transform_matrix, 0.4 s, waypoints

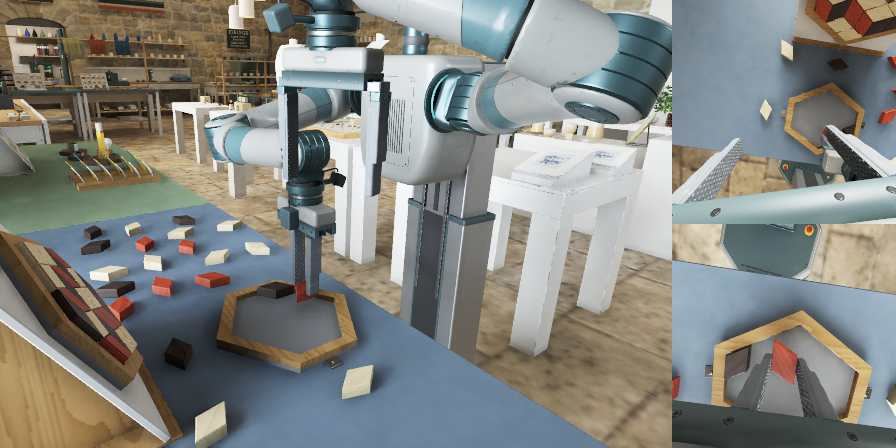R 453 202 61, 0 0 -100, -11 99 0, 38. L 507 381 315, 0 -1 -100, 40 -92 1, 128. Base. Camera 807 902 458, -49 -81 -33, -86 51 2
right matrix: -0.994 -0.111 0.000 0.453 -0.111 0.994 -0.003 0.202 0.000 -0.003 -1.000 0.061; gripper: 0.038
left matrix: 0.916 0.400 -0.001 0.507 0.400 -0.916 -0.007 0.381 -0.004 0.006 -1.000 0.315; gripper: 0.128
base: 0.000 0.000 0.000

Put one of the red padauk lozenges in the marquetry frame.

right matrix: -0.994 -0.110 0.000 0.454 -0.110 0.994 -0.003 0.201 0.000 -0.003 -1.000 0.039; gripper: 0.035
